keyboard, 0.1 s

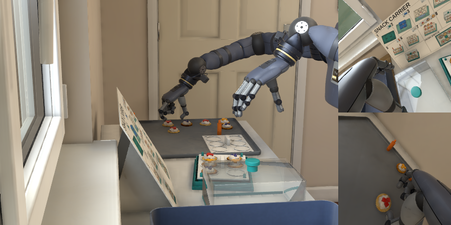R 16 578 2068, 0 100 0, -92 0 -40, 35, tips 15 13 112, 15 82 112, 6 43 74, -10 40 66, -21 39 59. L 225 359 1381, 0 100 0, 97 0 22, 96, tips 15 12 123, 21 -106 124, 4 -106 125, -13 -107 122, -28 -104 102. Base. Camera 1411, 0 26 97, 100 0 0

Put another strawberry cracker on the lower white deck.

R> f12
